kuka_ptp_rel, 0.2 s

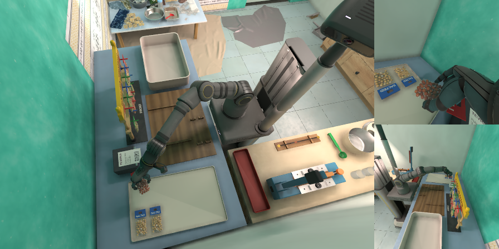R joints 0 59 49 62 -52 28 39, 634 329 130, 2 35 -94, 95 28 13, 31, tips 13 9 105, 13 68 106, 5 36 59. Torso joints 462. Base. Camera 489 485 1001, -13 -42 -90, -97 23 3

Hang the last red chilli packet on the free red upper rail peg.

PTP_REL {A1 4.75, A2 -4.71, A3 5.88, A4 3.11, A5 1.99, A6 5.87, A7 -11.95}
GRIP(16.1)
